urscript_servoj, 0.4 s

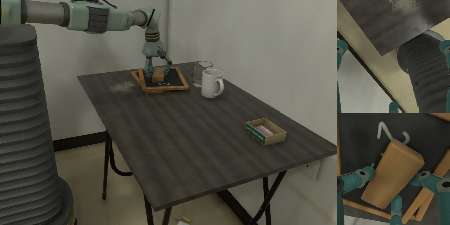R joints 80 -7 -87 28 106 -87 -91, 675 18 44, 15 9 -98, -88 46 -9, 50, tips 0 -40 146, 23 19 144, -23 19 144. L joints 113 31 -99 113 -103 103 -42, 425 113 251, 0 0 -100, 0 -100 0, 142, tips 0 82 147, 71 -41 147, -71 -41 147. Torso joints 262. Camera 204 -1155 499, 37 81 -45, 92 -40 3
servoj([1.3996, -0.1230, -1.5133, 0.4962, 1.8509, -1.5186, -1.5968]) # right
rq_move(166) # right
set_thumb([0.000, -0.040, 0.146]) # right
set_index([0.023, 0.019, 0.144]) # right
set_middle([-0.023, 0.019, 0.144]) # right
servoj([1.9800, 0.5449, -1.7263, 1.9799, -1.7940, 1.8018, -0.7371]) # left
rq_move(0) # left
set_thumb([0.000, 0.082, 0.147]) # left
set_index([0.071, -0.041, 0.147]) # left
set_middle([-0.071, -0.041, 0.147]) # left
set_torso([0.262])

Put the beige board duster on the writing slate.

servoj([1.4002, -0.1222, -1.5134, 0.4980, 1.8509, -1.5189, -1.5956]) # right
rq_move(156) # right
set_thumb([0.000, -0.043, 0.147]) # right
set_index([0.026, 0.020, 0.144]) # right
set_middle([-0.026, 0.020, 0.144]) # right
servoj([1.9813, 0.5443, -1.7255, 1.9798, -1.7929, 1.8028, -0.7372]) # left
